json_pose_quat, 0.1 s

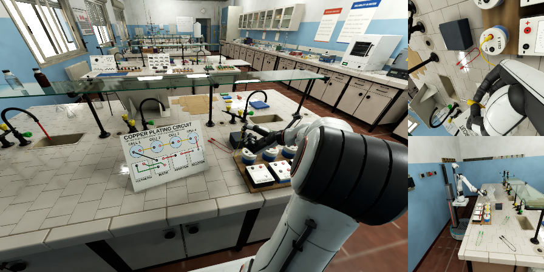R 626 -163 1170, 72 69 9, 20 -8 -98, 0, tips 25 53 154, 26 78 156, 9 64 89, -15 61 79, -31 59 72. Base. Camera 27 139 1599, 80 -15 -58, -18 -98 0
{"arm": {"position": [0.626, -0.163, 1.170], "rotation": [0.648, -0.643, 0.201, -0.355], "gripper": 0.000, "thumb": [0.025, 0.053, 0.154], "index": [0.026, 0.078, 0.156], "middle": [0.009, 0.064, 0.089], "ring": [-0.015, 0.061, 0.079], "little": [-0.031, 0.059, 0.072]}, "base": [0.000, 0.000, 0.000]}

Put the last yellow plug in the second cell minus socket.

{"arm": {"position": [0.631, -0.188, 1.181], "rotation": [0.668, -0.575, 0.314, -0.353], "thumb": [0.026, 0.061, 0.150], "index": [0.028, 0.071, 0.153]}}
